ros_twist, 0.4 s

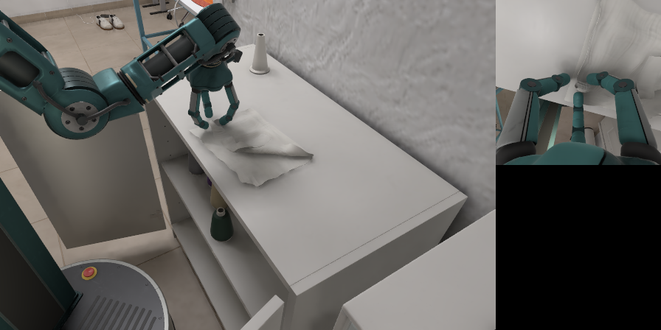R 321 364 824, 0 0 -100, 60 -80 0, 31, tips 0 -24 152, 21 12 152, -21 12 152. Camera 570 -262 1287, -19 72 -67, 97 26 1

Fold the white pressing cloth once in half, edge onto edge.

twist: {linear: {x: 0.025, y: -0.001, z: 0.060}, angular: {x: 0.00, y: 0.00, z: -0.01}}
gripper: {position: 0.035}
thumb: {thumb_x: 0.000, thumb_y: 0.000, thumb_z: 0.000}
index: {index_x: 0.000, index_y: 0.000, index_z: 0.000}
middle: {middle_x: 0.002, middle_y: 0.001, middle_z: 0.000}
